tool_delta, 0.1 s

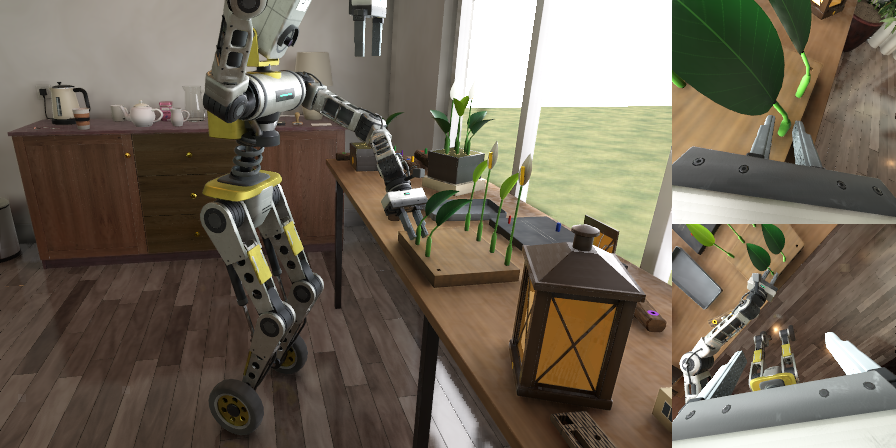R 75 12 1173, 0 100 0, -38 0 -93, 110. L 217 454 1137, 31 68 -67, -91 1 -42, 26. Base. Camera 1315, 0 35 94, 100 -1 0

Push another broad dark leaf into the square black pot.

R500500500 L502500502500500500500 B500500500
